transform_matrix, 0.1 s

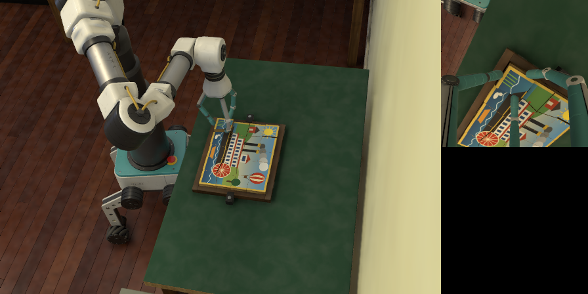R 343 -249 41, 2 -4 -100, 99 -17 2, 48, tips 0 -29 199, 26 15 199, -27 16 199. Base. Camera 470 -1375 1354, -8 62 -78, 99 0 -10
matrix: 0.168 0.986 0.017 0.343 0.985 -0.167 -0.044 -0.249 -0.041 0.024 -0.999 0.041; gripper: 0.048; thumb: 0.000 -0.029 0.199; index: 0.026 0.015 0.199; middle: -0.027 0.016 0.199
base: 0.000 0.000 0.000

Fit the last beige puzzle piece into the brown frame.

matrix: 0.169 0.985 0.038 0.343 0.978 -0.163 -0.127 -0.247 -0.119 0.058 -0.991 0.035; gripper: 0.033; thumb: 0.000 -0.026 0.199; index: 0.019 0.013 0.198; middle: -0.019 0.012 0.197
